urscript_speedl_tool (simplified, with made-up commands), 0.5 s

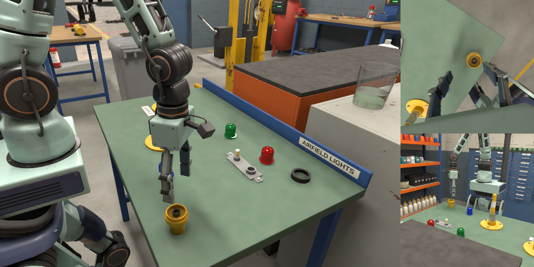R -53 404 484, 1 100 1, -32 1 -95, 89. Base. Camera 1335, 0 49 87, 100 0 0

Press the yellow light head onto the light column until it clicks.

speedl(in_tool([0.012, 0.054, 0.033, -0.01, -0.01, -0.25]), a=5)
rq_move(91)
set_base([0.000, 0.000, 0.000])
